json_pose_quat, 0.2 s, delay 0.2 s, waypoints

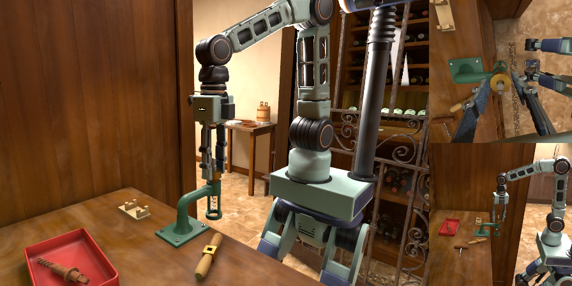R 392 -86 131, 0 0 -100, -98 -22 0, 48. Base. Camera 821 349 338, -69 -69 -23, -71 71 0
{"arm": {"position": [0.392, -0.086, 0.131], "rotation": [0.001, -0.780, 0.626, -0.002], "gripper": 0.048}, "base": [0.000, 0.000, 0.000]}

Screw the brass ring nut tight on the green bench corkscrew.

{"arm": {"rotation": [0.000, -0.911, 0.413, -0.004], "gripper": 0.028}}
